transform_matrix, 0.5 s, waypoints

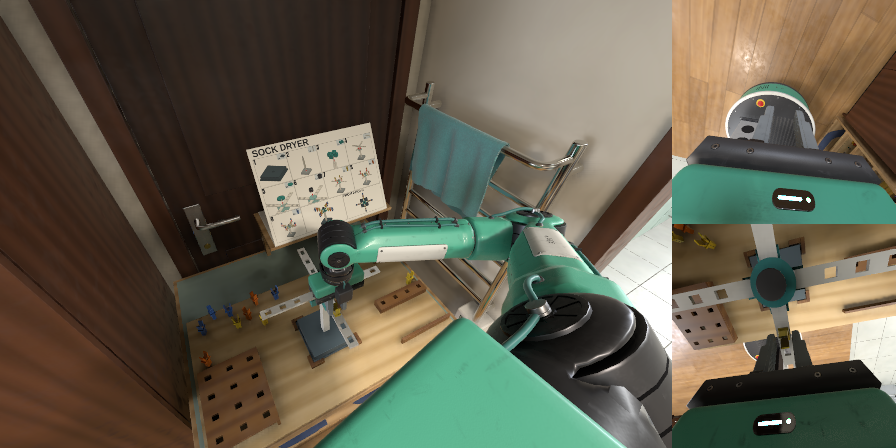R 424 -289 1055, 0 0 -100, -20 -98 0, 23. L 5 401 704, 0 0 -100, 100 3 0, 30. Base. Head -38 42. Camera 118 -53 1658, 59 -46 -66, -61 -79 0
right matrix: 0.980 -0.198 0.002 0.424 -0.198 -0.980 0.003 -0.289 0.001 -0.004 -1.000 1.055; gripper: 0.023
left matrix: -0.028 1.000 -0.002 0.005 1.000 0.028 -0.001 0.401 -0.001 -0.002 -1.000 0.704; gripper: 0.030
base: 0.000 0.000 0.000
head: -0.656 0.725

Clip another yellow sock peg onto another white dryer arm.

right matrix: 0.983 0.184 0.001 0.481 0.184 -0.983 0.006 -0.257 0.002 -0.006 -1.000 1.087; gripper: 0.028
left matrix: -0.028 1.000 -0.002 0.004 1.000 0.028 -0.002 0.401 -0.002 -0.002 -1.000 0.704
head: -0.655 0.726
